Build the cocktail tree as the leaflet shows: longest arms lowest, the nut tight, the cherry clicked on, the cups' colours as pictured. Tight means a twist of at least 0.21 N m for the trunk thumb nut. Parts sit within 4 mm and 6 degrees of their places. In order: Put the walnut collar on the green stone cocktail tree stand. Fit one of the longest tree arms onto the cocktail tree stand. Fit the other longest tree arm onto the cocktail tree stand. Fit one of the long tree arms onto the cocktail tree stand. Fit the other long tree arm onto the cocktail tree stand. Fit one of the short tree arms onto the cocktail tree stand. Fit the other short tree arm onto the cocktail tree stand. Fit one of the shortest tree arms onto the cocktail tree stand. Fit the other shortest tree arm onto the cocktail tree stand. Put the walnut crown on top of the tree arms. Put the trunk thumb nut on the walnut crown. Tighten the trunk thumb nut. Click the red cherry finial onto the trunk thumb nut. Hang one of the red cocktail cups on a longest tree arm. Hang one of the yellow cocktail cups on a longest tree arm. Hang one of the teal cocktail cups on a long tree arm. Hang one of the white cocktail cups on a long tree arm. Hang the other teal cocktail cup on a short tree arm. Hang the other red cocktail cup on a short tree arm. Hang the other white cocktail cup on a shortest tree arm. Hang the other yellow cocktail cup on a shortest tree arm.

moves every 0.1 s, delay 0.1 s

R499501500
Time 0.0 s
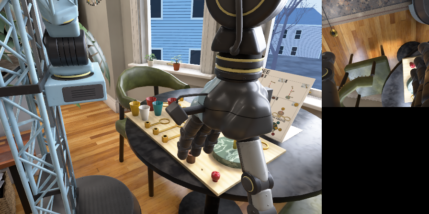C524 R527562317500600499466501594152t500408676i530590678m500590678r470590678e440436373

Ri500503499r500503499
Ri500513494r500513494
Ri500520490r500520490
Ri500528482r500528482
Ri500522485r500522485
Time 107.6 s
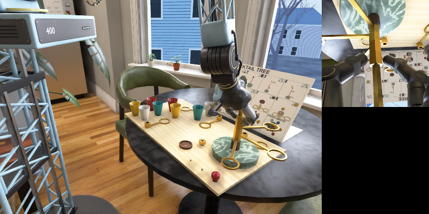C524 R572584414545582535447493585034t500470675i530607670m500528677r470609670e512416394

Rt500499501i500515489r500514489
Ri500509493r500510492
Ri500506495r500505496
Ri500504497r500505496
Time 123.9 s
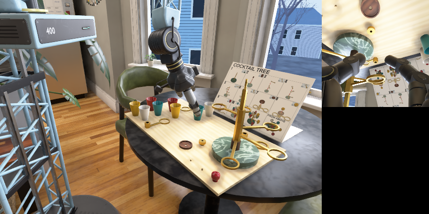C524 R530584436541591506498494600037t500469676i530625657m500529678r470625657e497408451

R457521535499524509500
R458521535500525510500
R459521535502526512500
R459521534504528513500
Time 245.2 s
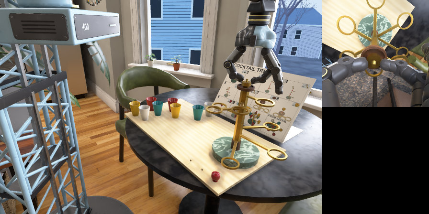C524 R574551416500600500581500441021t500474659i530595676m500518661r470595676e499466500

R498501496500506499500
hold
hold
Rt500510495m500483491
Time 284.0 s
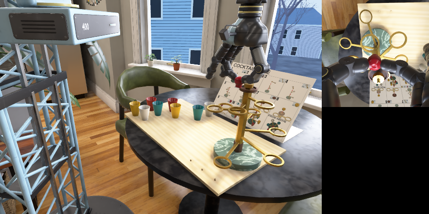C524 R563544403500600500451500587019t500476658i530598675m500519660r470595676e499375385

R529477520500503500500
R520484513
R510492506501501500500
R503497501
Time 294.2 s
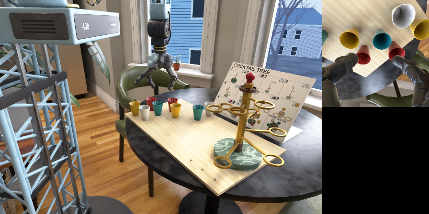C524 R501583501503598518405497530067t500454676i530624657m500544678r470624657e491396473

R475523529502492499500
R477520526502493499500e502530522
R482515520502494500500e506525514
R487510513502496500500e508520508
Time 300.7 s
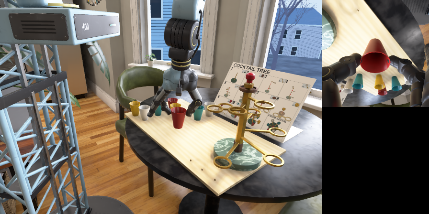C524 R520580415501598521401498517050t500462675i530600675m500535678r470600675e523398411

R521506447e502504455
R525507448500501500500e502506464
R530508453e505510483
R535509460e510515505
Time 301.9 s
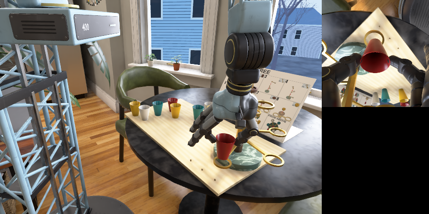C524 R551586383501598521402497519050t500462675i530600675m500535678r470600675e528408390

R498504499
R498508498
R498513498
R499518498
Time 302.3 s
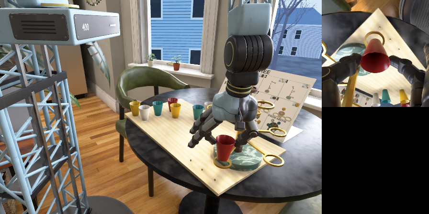C524 R551588382502598521402497519050t500462675i530600675m500535678r470600675e529408389

R499521498
R498522498
R497520499
R498516499
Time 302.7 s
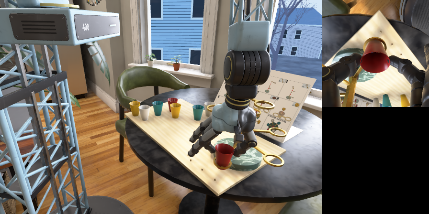C524 R551597382501598521402497519050t500462675i530600675m500535678r470600675e533417385

R498511499
R498506499
R498503499
hold
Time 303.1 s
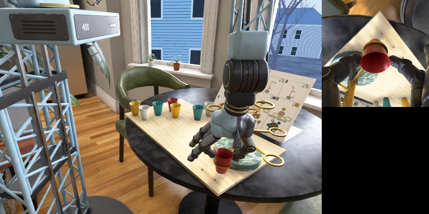C524 R551600382501598521402497519050t500462675i530600675m500535678r470600675e534420384

hold
Rt500505499m500493498
Rt500499500m500499500
Rm500501500
Rt500499500
Rt500499500
Rt500498500m500501500
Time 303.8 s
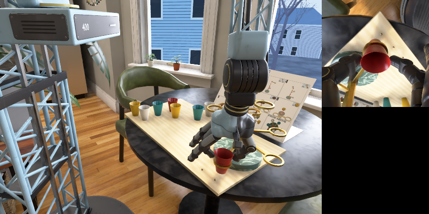C524 R552600382502598521402497519053t500461675i530600675m500537678r470600675e534420384

R497502499t500494500i500502499m500505500r500502499
Rt500493500i500513492m500508500r500513492
Ri500514491m500506500r500515491
Ri500513491r500514491
Ri500512491r500511491
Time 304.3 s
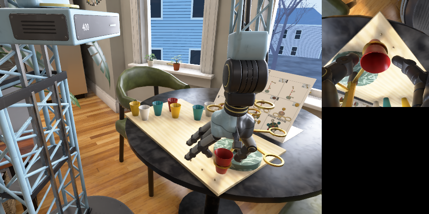C524 R551600382502598521402497519066t500455675i530611668m500544678r470612667e534420384

Ri500511491
Ri500509493r500505496
Rr500504496
hold
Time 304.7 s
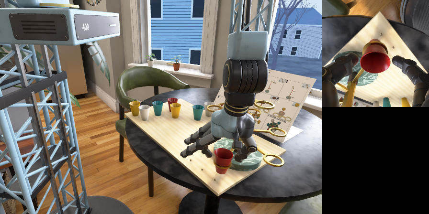C524 R551600382501598521402497519067t500454675i530623658m500544678r470617664e534420384

Ri500501499r500506494
Rr500506495
R498498499
R498494499
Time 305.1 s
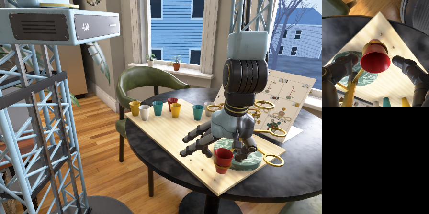C524 R551600382501598521402497519067t500454675i530624657m500544678r470624657e534420384

R496485501500501500500
R492475504499503500500
R484468512498508500500
R473469523497515501500
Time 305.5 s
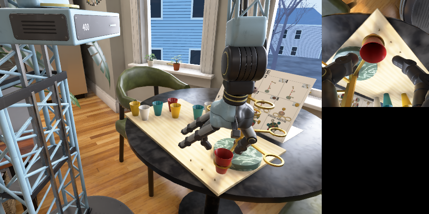C524 R548589385503598519403498525067t500454675i530625657m500544678r470625657e529409387

R468476530497519502500
R469483532497520502500e490478536
R472487533497519502500e492482539
R474487537497520503500
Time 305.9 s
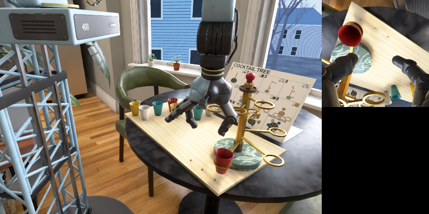C524 R537579397506599513415499552067t500454675i530625657m500544678r470625657e522397397

R475487545497522503500
R477488551497524503500
R480491555497526504500
R484494557497527504500
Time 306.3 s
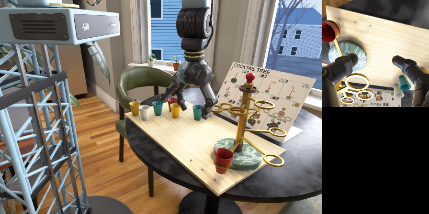C524 R529574415507600507435499576067t500454675i530625657m500544678r470625657e516391417

R488497558498527503500
R490501559499527503500
R493503558499527503500
R494504556499526503500
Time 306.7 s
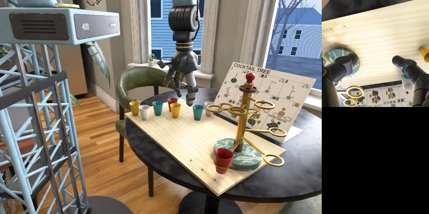C524 R524572443504600501477500597067t500454675i530625657m500544678r470625657e506387438

R494505555500525503500
R495506546501521502500
R497505532501514502500
R498503517501508501500
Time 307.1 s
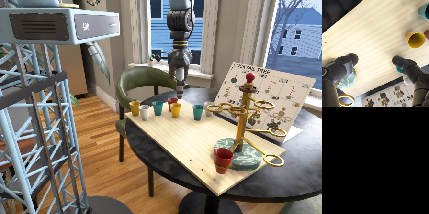C524 R521574463500600500508500600067t500454675i530625657m500544678r470625657e503389448

R499502505
hold
hold
R499501498
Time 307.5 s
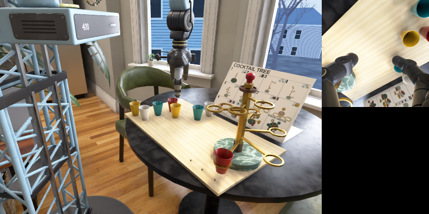C524 R521574465500600500511500599067t500454675i530625657m500544678r470625657e503389449

hold
R500501498
hold
hold
R499501498
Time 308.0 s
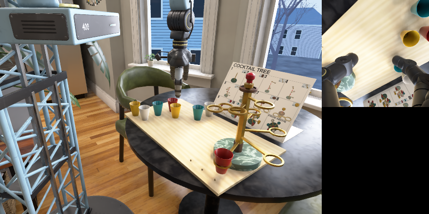C524 R521574465500600501511499599067t500454675i530625657m500544678r470625657e503389448

hold
hold
R499504503499504498500
R498507509499508496500
R497510516499511495500
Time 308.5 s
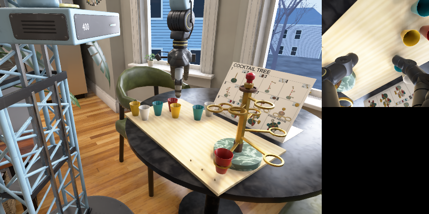C524 R521574465501600500513500599067t500454675i530625657m500544678r470625657e502389450

R497512518499513494500
R497512519499515493500
R496512520498515493500
R497512521497515493500
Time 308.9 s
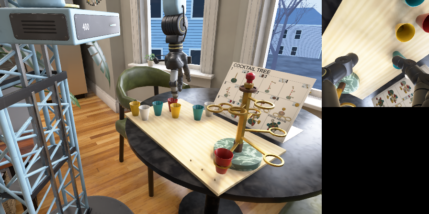C524 R520579474510600498535499594067t500454675i530625657m500544678r470625657e491395472

R498512521497515493500
R497513521497515493500
R497514522497515493500
R497514524496516493500
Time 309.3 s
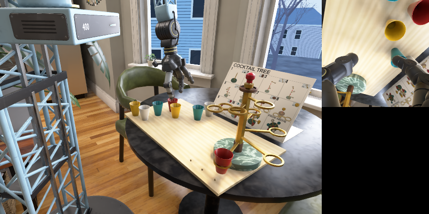C524 R519584484517598491555498583067t500454675i530625657m500544678r470625657e476403491

R497514525495517492500e456541553
R497516528494520492500
R498517530493522492500
R497514526494517493500
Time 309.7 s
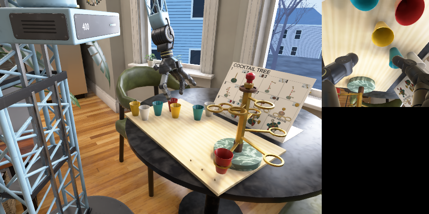C524 R519590495523595479576496565067t500454675i530625657m500544678r470625657e456416508

R497509516496510496500
R498505505498504498500
hold
R499501499
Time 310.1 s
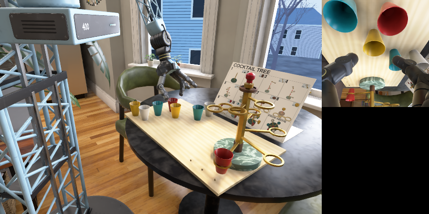C524 R518593501524593471584496554067t500454675i530625657m500544678r470625657e449422513

hold
hold
R499501498
R500505497
R501511495
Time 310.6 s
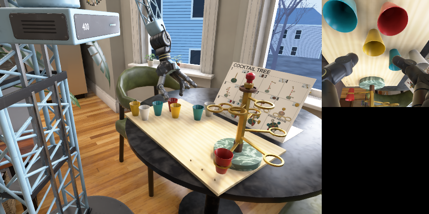C524 R518593501524593471584495555067t500454675i530625657m500544678r470625657e448422513

R503518492
R503523491
R502524492
R500521496
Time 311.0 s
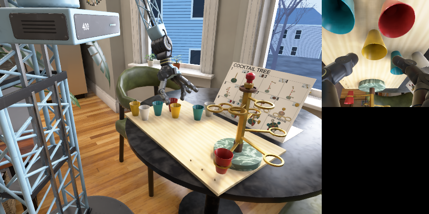C524 R519600498524593471584496555067t500454675i530625657m500544678r470625657e452428515

R499515497
R499509498
R499505499
hold
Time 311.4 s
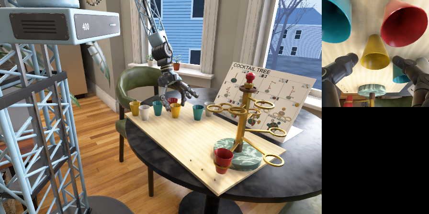C524 R520607497524593471584496555067t500454675i530625657m500544678r470625657e454434517

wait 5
R499500500
hold
hold
hold
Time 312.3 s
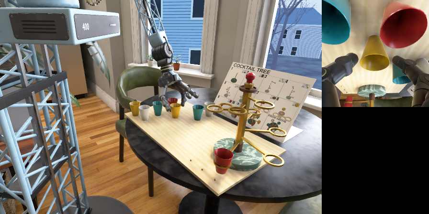C524 R520607497524593471584495555067t500454675i530625657m500544678r470625657e454434517

Rt500503500m500497500
Rt500507500m500493500
Rt500510500m500490500
Rt500501500m500498500
Rt500504500i500497503m500493499r500497503
Rt500501500i500499500m500497500r500499500
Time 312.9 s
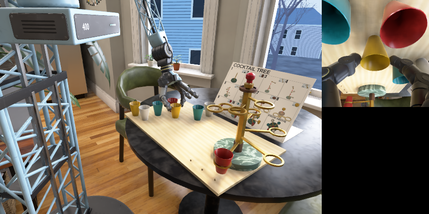C524 R520607497524593471584495555054t500460675i530625657m500537678r470625657e454434517

Rt500506500i500497503m500491499r500497503
Rt500509499i500494505m500487498r500494505
Rt500510498i500493506m500486497r500493506
Rt500511498i500491507m500485497r500491507
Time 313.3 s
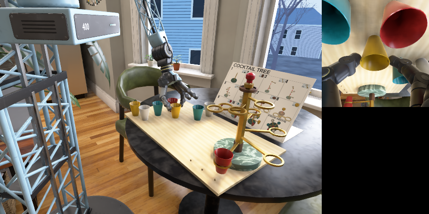C524 R520607497524593471584495555051t500461676i530620661m500535678r470620661e454434517

Rt500511498i500492506r500492506
Ri500494504r500494505
R499499499i500496503m500485496r500495503
R498496499i500495503
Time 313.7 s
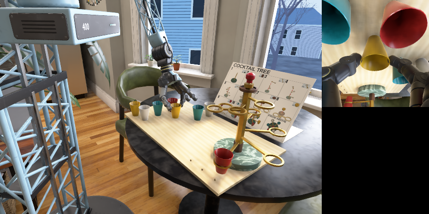C524 R520607497524593471584495555050t500462676i530611668m500535678r470611668e454434517

R498488500500501500500
R497477500500502500500
R499467495500504500500i500497502
R503460485500508500500i500496502
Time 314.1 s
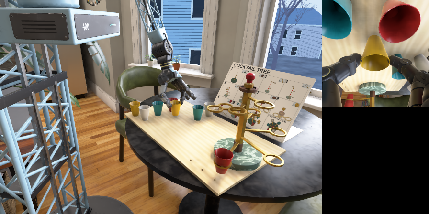C524 R519602498524593471584495554050t500462676i530606671m500535678r470602674e453429515

R509458474500512500500
R513459465500514500500
R515459460500515500500i500498501
R515459459500515500500i500497501
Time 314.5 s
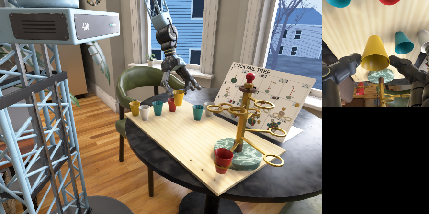C524 R524582486518593467593495537050t500462676i530601674m500535678r470602674e458408503

R516459459499515500500
R516460459499515500500i500497501r500506496
R516461458499515500500i500496502
R517462457500516500500
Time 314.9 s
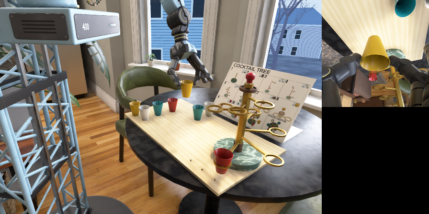C524 R531566471512593465598495519050t500462676i530598675m500535678r470602674e463398494

R518463456500516500500
R518463455499516500500e516498488
R518464456499516501500e516501491
R518465456499516501500
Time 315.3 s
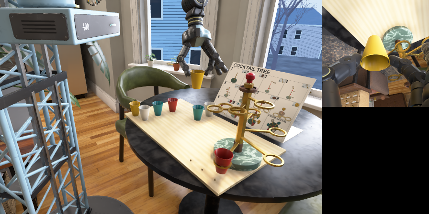C524 R539550453503593463600495495050t500462676i530595676m500535678r470603674e469387481

R520469453499517500500
R521475450499518500500
R522481448500518500500
R524486446500519500500
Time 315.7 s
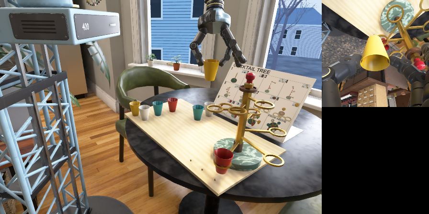C524 R548536434493593463595495470050t500462676i530595677m500535678r470603674e475381470

R525491445499520500500
R526496445499520500500
R527503447500520500500e549539494
R527510447500521499500
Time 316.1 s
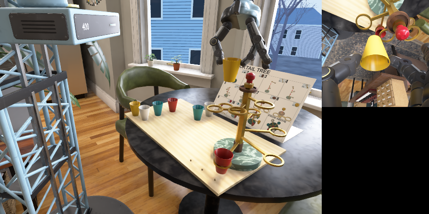C524 R560531412482593467582496444050t500462676i530595677m500535678r470603674e491385460

R528515448500522499500
R530518449500522499500
R532522452500523499500
R533526456500525499500
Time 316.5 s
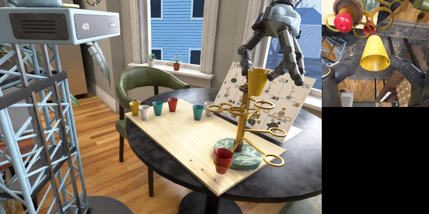C524 R574537391472593474560496420050t500462676i530595677m500535678r470603674e511399450

R532532462500526499500
R530538467500527499500
R524544476500525499500e536568479
R515550487500522499500e527563486
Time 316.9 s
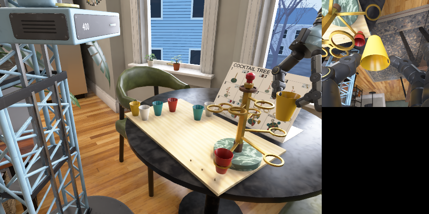C524 R590552374463592488520495402050t500462676i530595677m500535678r470603674e534426432

R504552499500516498500e519554497
R494550508500508498500e512544508
R489541512500503498500e507534515
R490529512
